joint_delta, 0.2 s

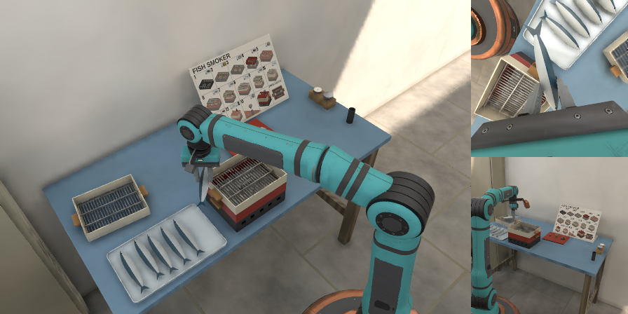R joints -35 3 92 0 85 60, 573 363 1002, 0 0 -100, 41 91 0, 30. Base. Camera -237 556 1933, 65 -24 -72, -38 -92 -3

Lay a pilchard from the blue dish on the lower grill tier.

R544495481500525586498 B500500500
